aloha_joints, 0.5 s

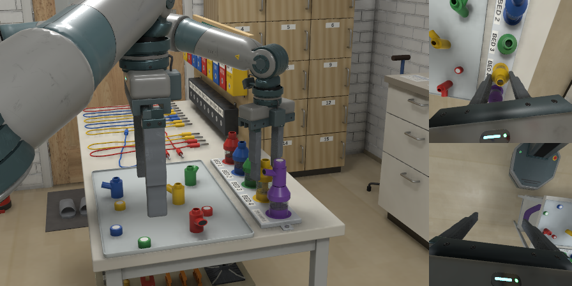R joints 106 66 -82 125 -71 105 -118, 446 -349 251, 0 0 -100, 0 100 0, 128. L joints 98 11 -110 59 -73 79 157, 755 81 79, -1 1 -100, 93 38 0, 49. Torso joints 637. Base. Camera 379 -1045 540, 21 93 -31, 97 -23 -1
[1.709, 0.190, -1.927, 1.023, -1.281, 1.373, 2.737, 0.38, 1.858, 1.154, -1.424, 2.188, -1.233, 1.831, -2.054, 1.00, 0.637, 0.000, 0.000, 0.000]

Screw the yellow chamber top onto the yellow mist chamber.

[1.689, 0.194, -1.912, 1.027, -1.307, 1.370, 2.478, 0.31, 1.857, 1.153, -1.424, 2.187, -1.233, 1.831, -2.054, 1.00, 0.637, 0.000, 0.000, 0.000]
